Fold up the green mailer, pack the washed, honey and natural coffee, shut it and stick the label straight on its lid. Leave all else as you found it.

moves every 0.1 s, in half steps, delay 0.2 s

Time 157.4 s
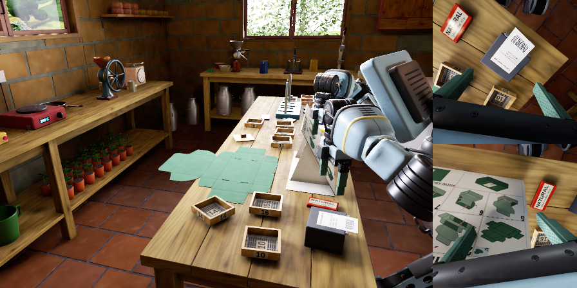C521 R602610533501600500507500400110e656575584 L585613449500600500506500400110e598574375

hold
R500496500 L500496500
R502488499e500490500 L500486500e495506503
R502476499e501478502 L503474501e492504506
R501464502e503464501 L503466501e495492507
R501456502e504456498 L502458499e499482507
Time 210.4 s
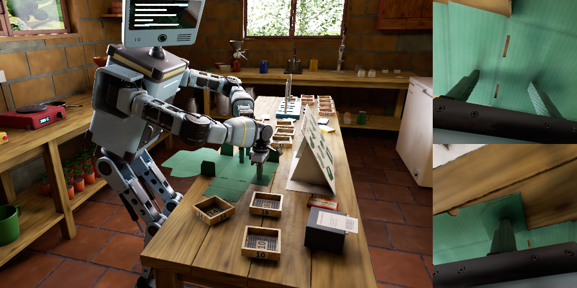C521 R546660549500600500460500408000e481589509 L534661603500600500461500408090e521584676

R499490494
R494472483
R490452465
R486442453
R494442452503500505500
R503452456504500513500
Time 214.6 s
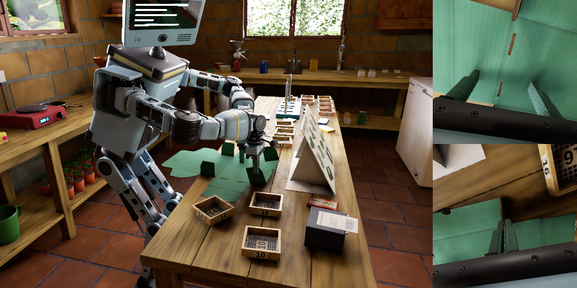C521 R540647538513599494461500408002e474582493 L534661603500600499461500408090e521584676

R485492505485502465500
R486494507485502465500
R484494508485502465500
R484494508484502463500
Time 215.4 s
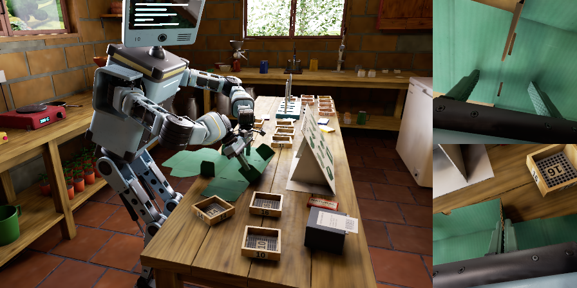C521 R532645541558578475461500408002e467586487 L534661603500600499460499408090e521584676

R488500512490500471500e524480517
R491502513493500477500e546440531
R493500512496500482500e555422540
R495498507498498487500e539440534
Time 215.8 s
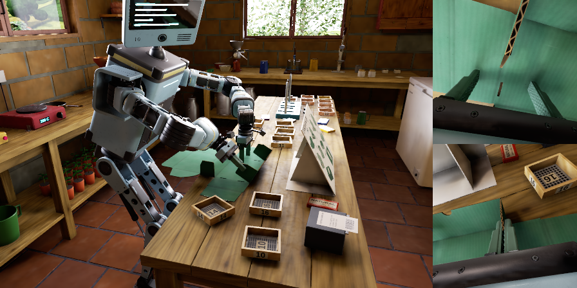C521 R529646543572562468460499408002e472582491 L534661603500600499460499408090e521584676

Re517472516
hold
hold
R502498504503500496500
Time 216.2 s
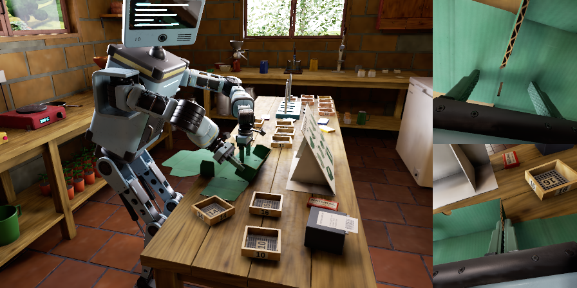C521 R528646543575558467460499408002e477574496 L534661603500600499460499408090e521584676

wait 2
R499500507503500496508
R494504510
R486510513e506502508
R480514514e510496515 L499510503503498501500
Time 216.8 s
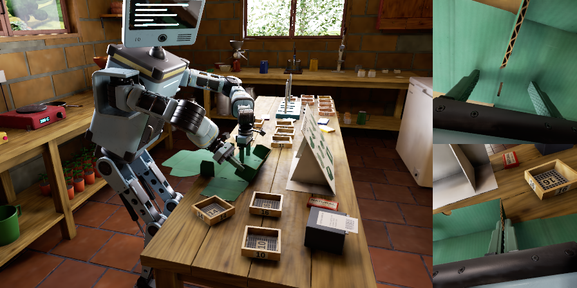C521 R527646543575557467460499408002e477575496 L534661603500600499460499408090e521584676

R479516517503498501508e512494516 L501508502504498505500
R479520517e511500517 L501508502506498513500
R483522515e508502512 L501508502510498520500
R490518512e503502507 L501506502512500525500
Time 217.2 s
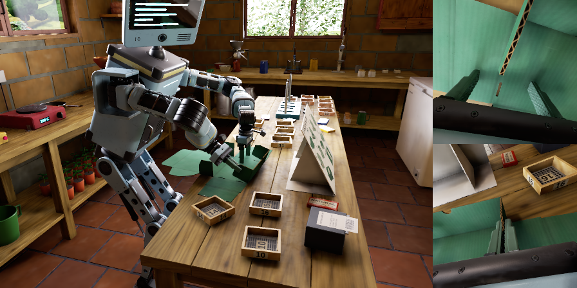C521 R524649544576556466459500409003e480574500 L534661603496600502461500408090e521584674

L501506502514500529500
L501506502514500529500
L501506502515498526500
L501506502513498523500
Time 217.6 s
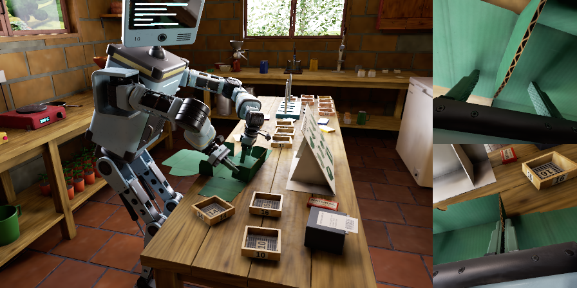C521 R522650545576556466459500409003e481574501 L534660603476596510460500408090e521586666

L501508502511500517500
L501508502508500512500
L499508503506500508500
hold
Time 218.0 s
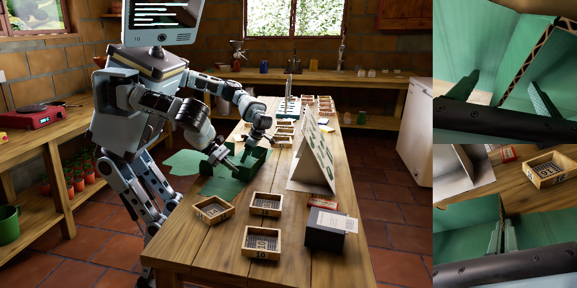C521 R522650545576556466459500409003e481574501 L534660603464592516461501408090e520587660

hold
R502506504502496504540 L501510502
R502506504502496504540
R503506501501498502540
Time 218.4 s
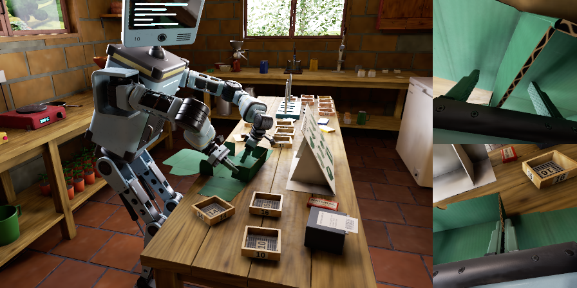C521 R522650546576557467460500408008e481574501 L534660603463592517461501408090e520587659

R502504499501500502527
hold
hold
hold
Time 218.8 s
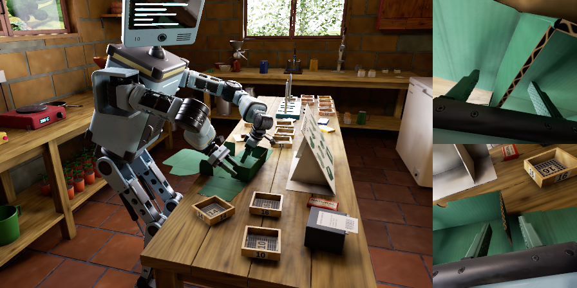C521 R522651546575558468460500408050e480574501 L534660603464592517461501408090e520587659

hold
R500500500
R489492505503500505500
R474484510506500513500
R458478518507500519500
R445476524509500522500e498478492
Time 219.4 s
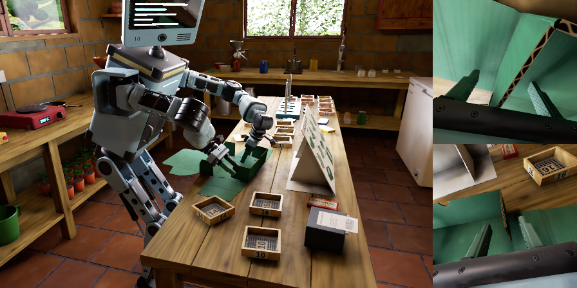C521 R519649547573561469460501408050e480573500 L534660603464592517461501408090e520587659

R439478525510500526500e497476490 L499510503
R437482526513502527500e497482493
R433484528514502529500e496486491
R430484530512502530500e497490495
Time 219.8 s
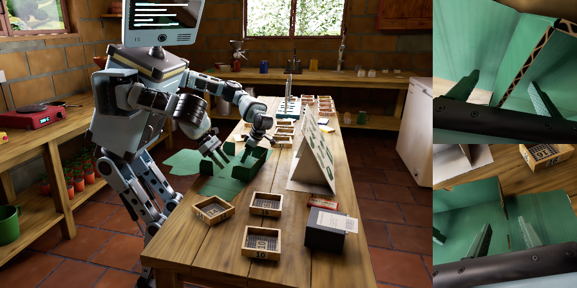C521 R506644552560576474460500408050e479568498 L534660603464592517461501408090e520587659

R433492528510500526500
R441508524507500519500
R454532520
R466546517500500500500e514542529
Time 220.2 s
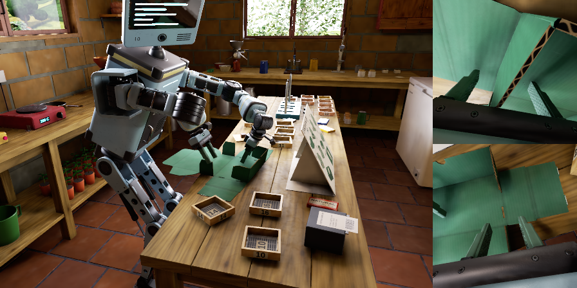C521 R492642558545587480459500409050e479569498 L534660603464592517461502408090e520587659

R477544511498500496500e512538530
R486532507498500496500e508530521
R493518503
hold
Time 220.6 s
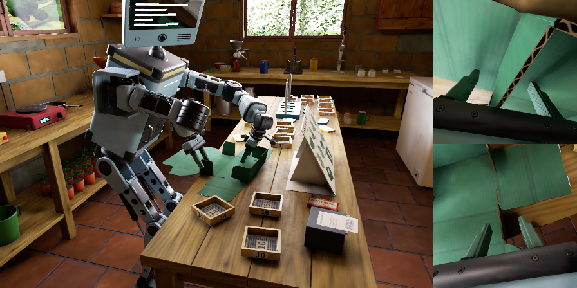C521 R486651561546586479459500409050e481577503 L534660603464592517461501408090e520587659

hold
R502502499500500500460
R502502499500500500460
R502500499500500500460
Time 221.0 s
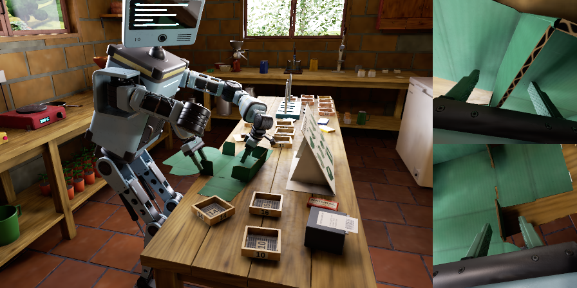C521 R485651561547586479459500409047e481578503 L534660603464592517461502408090e521587659

R502500499500500500467
hold
hold
hold
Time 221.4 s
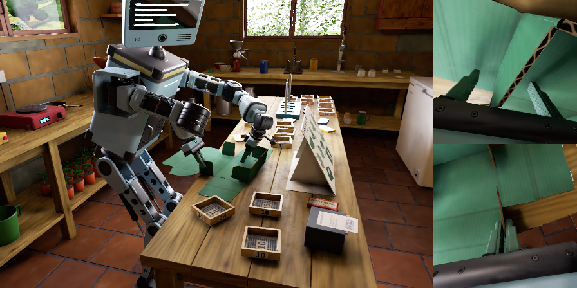C521 R486651561547586479459501409002e481578503 L534660603464592517461501408090e521587659

hold
R501500497502498508500
R505496496506498517500
R508492494509498527500
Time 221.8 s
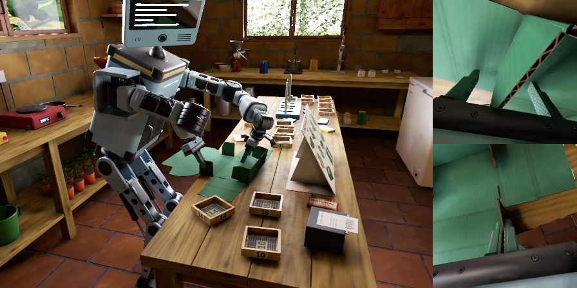C521 R486651561546587480458501409002e481577502 L534660603463591517461501408090e521588659

R512490492514498533500
R514490491516498537500e471462450
R514492491518498538500e472468460
R514492491518500538500e475476468
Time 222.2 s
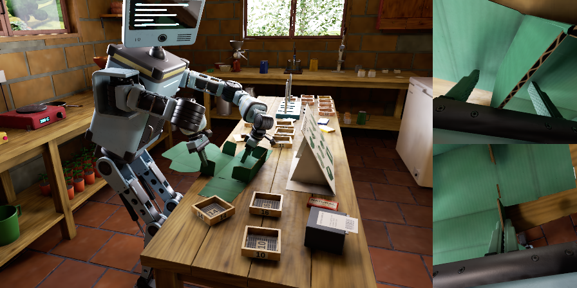C521 R488649560526596488459500409002e476571493 L534660603463591516461501408090e520587659

R515494490518500538500
R516494492518498538500
R518496491517498536500
R518498491517500536500
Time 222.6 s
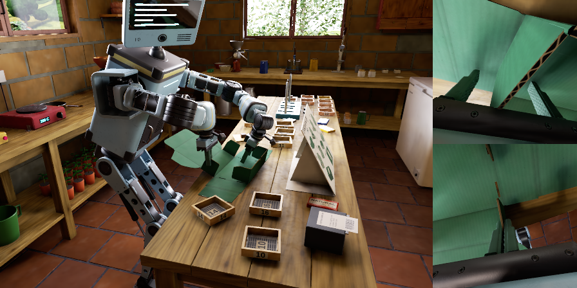C521 R492647558499600501459500409002e471567488 L534660603463591516461501408090e520588659

R518500491517500536500
R518502491517500536500
R518504491517498534500
R518506491517498534500
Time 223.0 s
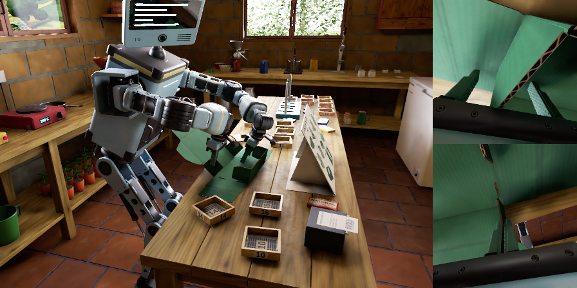C521 R496646557473595513458501409002e471570487 L534660603463591517461501408090e520588659

R515508490517498534500
R514510491517498536500
R514512491517498536500
R512514492515498535500
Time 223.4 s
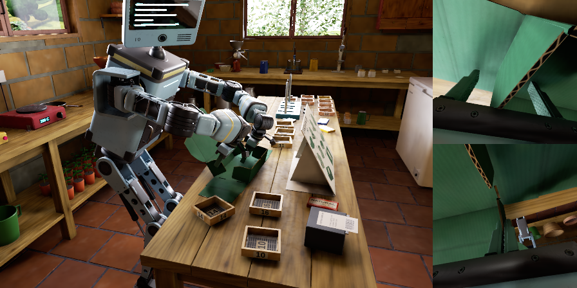C521 R500647555450583524458501409002e473577491 L534660603463591517461501408090e520587659

R510514493513498531500
R505514496511498523500
R501512497508498516500
R497510499504498509500
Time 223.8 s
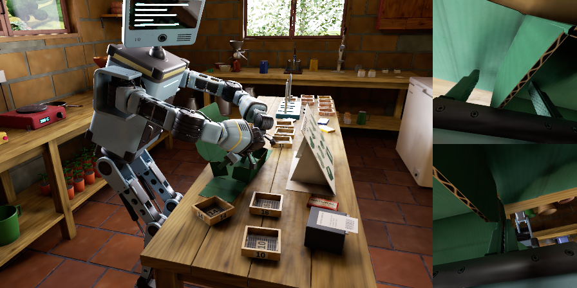C521 R503648553433567532457501409002e477584499 L534660603463591517461501408090e520587659

hold
hold
R505518496501498502508
R512528492
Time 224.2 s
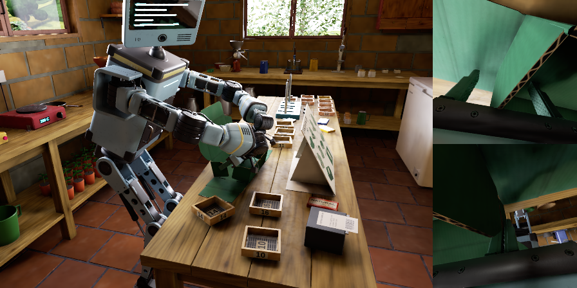C521 R503648553431565533457501410002e478585501 L534660603463591517461501408090e520587659

R512526492500498500508
hold
hold
hold
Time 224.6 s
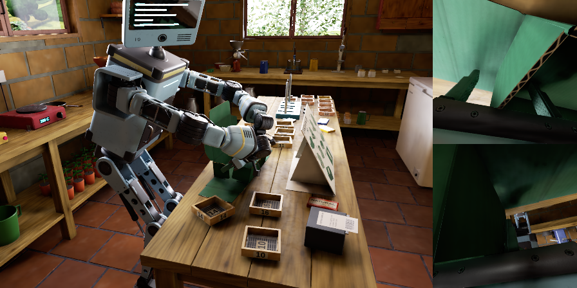C521 R506651552430563533458501409003e479587504 L534660603463591517461501408090e520588659

hold
hold
R497508499497500499490 L498506501502500504460
L499504503502500504460
L499504503502500504460
